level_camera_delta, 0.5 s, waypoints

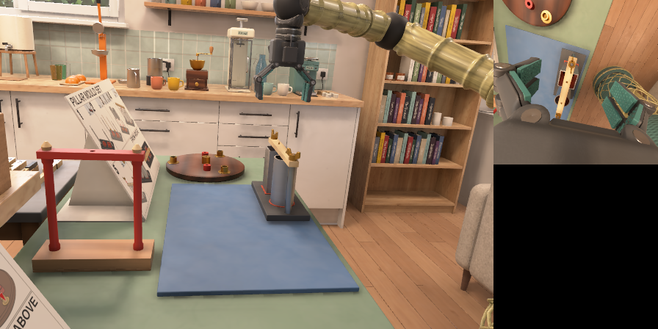R 100 122 1019, 0 100 -1, 99 0 12, 110. Camera 378, 2 28 96, 100 -7 0

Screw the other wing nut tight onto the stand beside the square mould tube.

R528454496500500500502
